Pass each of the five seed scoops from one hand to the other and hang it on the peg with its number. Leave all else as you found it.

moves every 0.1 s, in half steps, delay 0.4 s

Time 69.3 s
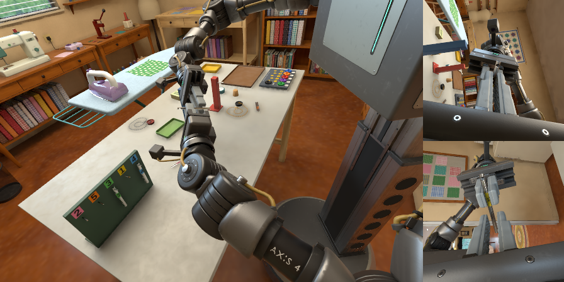C540 R483572371529518406464593507020e499538489 L475569370481489597535407496005e539579262

R503500546501498503500 L495514477499496504500
R513506566504498506500 L488526473494490511500
R524512580509498511500 L481538470490482518500
R532518591514498515500 L472546469487476521500
R541524596519496519508 L466550469485474525500
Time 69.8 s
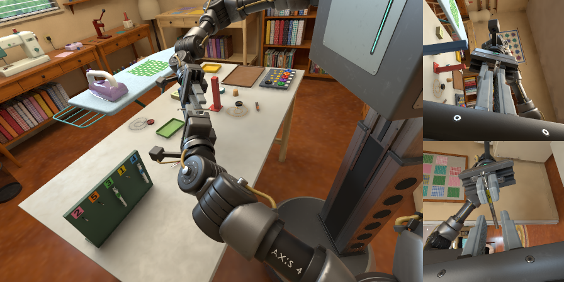C540 R483572373529518406464593507022e500538491 L475570369480489597535407497005e540579261

R545530598521494524500e547448560 L464552471483476526500
R547534598524492527500e550446557 L463554473481476525500
R547534596525490525500 L462552474479474525500
R549538597525488525500 L460554476479474525500
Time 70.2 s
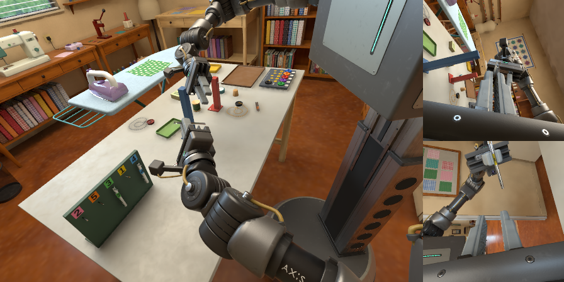C540 R488575392528528408456589513022e510531507 L470578362468493595547412509005e545580258

R548536595525488525500 L458550479480476523500
R550540595527488526500 L458554481478478522500
R551542593528486524500 L456552481474478521500
R551542593528486522500 L455550483474476521500
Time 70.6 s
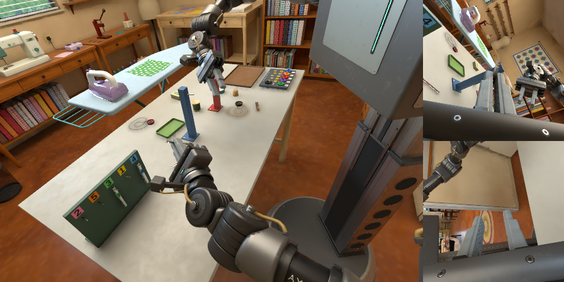C540 R497581410526545415441578523030e519523516 L463588357455498589558423528005e547582258

R553544594528484522500 L453552484474476521500
R551546593528484522500 L453550488472478520500
R551548593528484522500 L451546490471480518500
R551548593529482520500 L447546495469480517500
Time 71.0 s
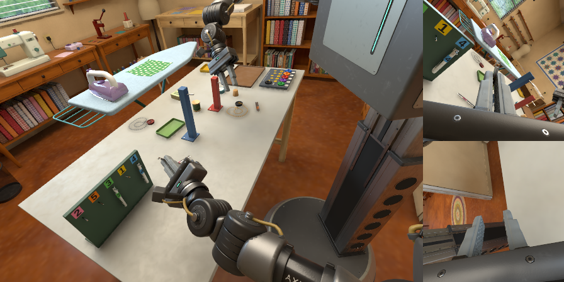C540 R508590432522566429425558531030e535519527 L453600352439505579563443552005e547585262

R549550591528482518500 L446544496470478515500
R549554591530482519500 L449536502470478515500
R548558588530482519500 L454526505468480514500
R547560586530480517500 L462516506471482511500
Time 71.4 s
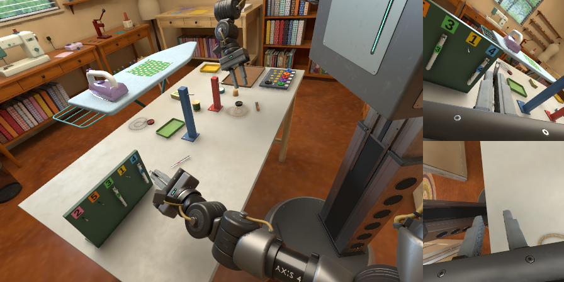C540 R519600452516582445413538532030e549520533 L442611349427510567561464571005e543588269

R548564584529480514500 L473512506474486508500
R543568578529482514500 L484508503481490506500
R541576573531482515500 L493502502
R534576562530482512500
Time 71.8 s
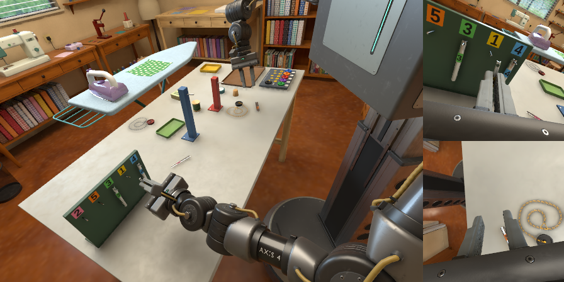C540 R529611471510593465405520526030e561523537 L432618350417515553552489585005e539590278

R524570546525484508500
R514558528519488506500
R506546515515490505500
R502530507509494503500e481516494
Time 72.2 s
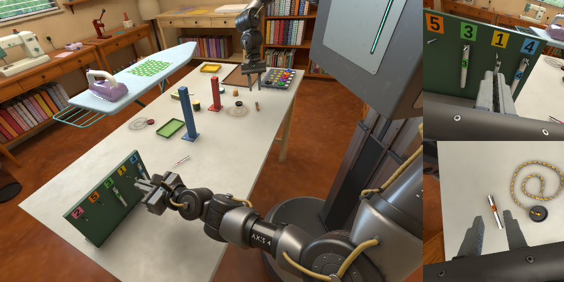C540 R537624485505598483402508516030e566525538 L429619350413517546547500588005e537591281

hold
R504502501502500501500
hold
hold
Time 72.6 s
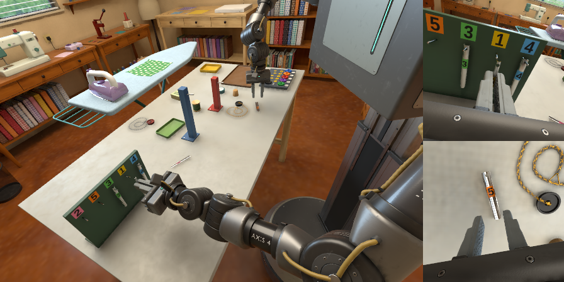C540 R541637492501600498400501507030e561527537 L429619350413517546547500588005e537590281

R496516499500500500496 L487502506
R497532497 L475504512
R497538497 L473504516
R496534499 L479504512
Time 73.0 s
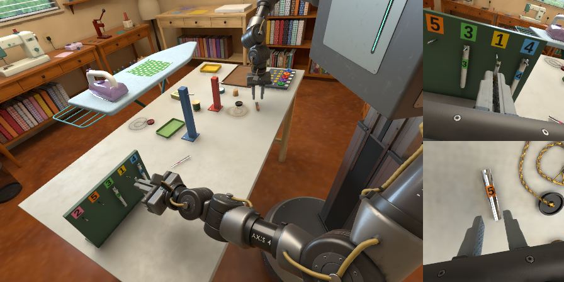C540 R541639492500600500400500506030e560529536 L429619350413517546547500588005e537590281

R499526497 L485502507
R501516498 L488502504
L487500506
L485502507
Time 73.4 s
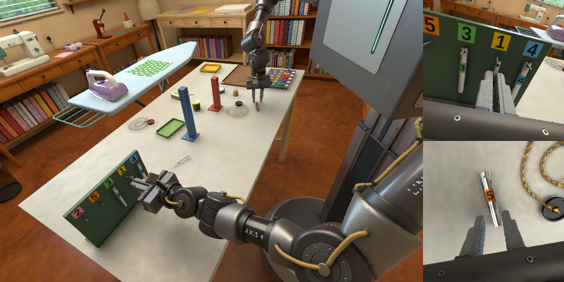C540 R540645492500600500400500506026e556532535 L424620353413517546547500588005e534590286

L485504507
L491504508
hold
L499500502
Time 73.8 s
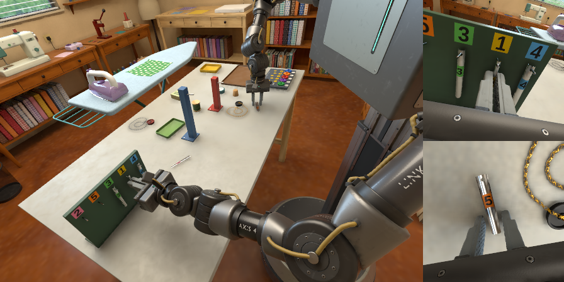C540 R540648492500600501400500506026e554533534 L421620354413517546547500588005e531589289

hold
hold
R498502499500500500474 L500500500500500500517
hold
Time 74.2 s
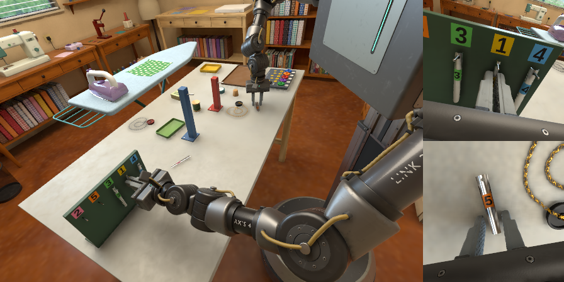C540 R540648492500600500400500506026e555533534 L420621355413517546547500588005e531589291

hold
R500504500
hold
hold
R503490499498500499500 L508498496
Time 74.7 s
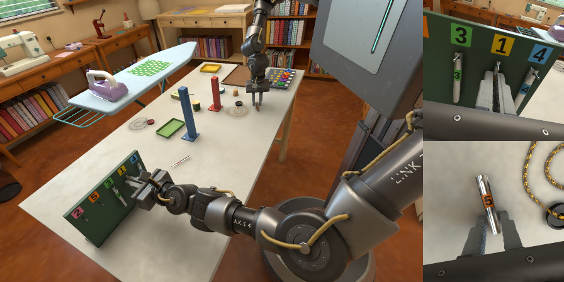C540 R540648492500600500400500506015e555533534 L420621355413517546547500588009e531589291

R503468497 L520494490
R487450477490506503500 L539486486504506499500
R463448441481514506500 L556474483516516497500
R445456414473518506500 L568462485525524496500
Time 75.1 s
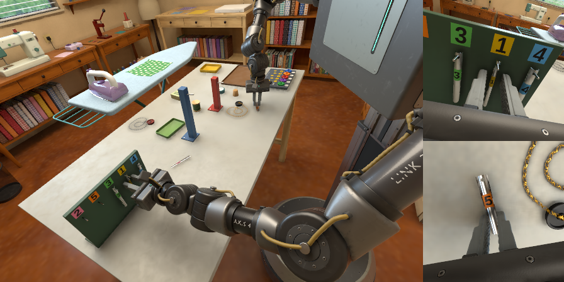C540 R540648492500600500400500506013e555533534 L420621355413517546547500588022e531589291

R439460401469518504500 L577450490527528494500
R440462397467518504500 L580438500525530494508
R446462397465516503500 L580428508525530494500
R450462398466514501500e458502486 L578424514523530493500
